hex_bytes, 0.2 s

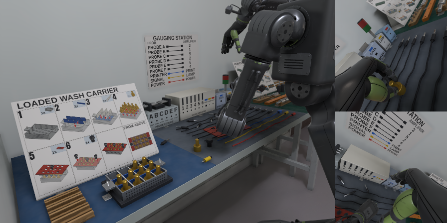R 308 31 1072, 0 100 0, -39 0 92, 96, tips 15 -12 123, 21 106 124, 4 106 125, -13 107 122, -28 104 102. L 359 348 1108, 4 97 24, -12 24 -96, 10, tips 15 -35 125, 24 -59 126, 7 -61 126, -10 -40 66, -22 -39 60. Base. Camera 394, -2 29 96, 100 6 0

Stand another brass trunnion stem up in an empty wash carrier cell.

800800800800800800000800800800800800800800800800800800800800800800800800800800800800FFF80F7717CC7F582C7ED7F483F7EA8008017D68058047DD800800800
